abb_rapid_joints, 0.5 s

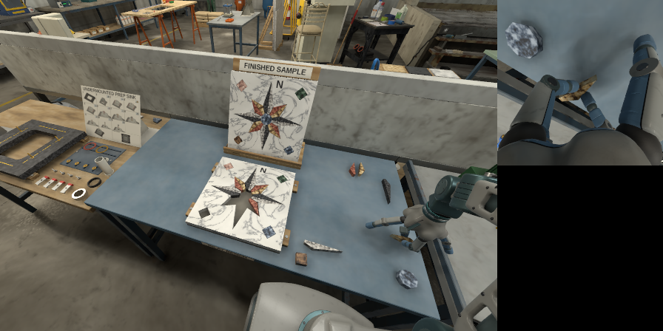R joints 80 -71 17 115 7 47 -7, 430 -245 45, -1 -8 -100, 99 -11 0, 12, tips 0 -16 156, 113 0 147, 0 15 157, -113 0 147. Torso joints 561. Base. Camera 16 187 693, 65 21 -73, 30 -95 0
MoveAbsJ [79.5,-70.9,17.2,115.3,6.8,46.9,-7.0], vmax, fine, tool0;
g_MoveTo 12.0;
Set_thumb [0.0,-15.9,156.3];
Set_index [112.9,0.0,146.7];
Set_middle [0.0,15.1,156.6];
Set_ring [-113.1,0.0,147.1];
Set_torso [561.0];
Set_base [0.0,0.0,0.0];

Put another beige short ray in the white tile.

MoveAbsJ [72.8,-78.2,7.8,119.5,6.4,53.5,-2.3], vmax, fine, tool0;
g_MoveTo 0.0;
Set_thumb [0.0,-6.9,152.3];
Set_index [98.8,0.0,154.9];
Set_middle [0.0,2.1,150.3];
Set_ring [-106.4,0.0,152.2];
Set_base [0.2,0.0,0.0];
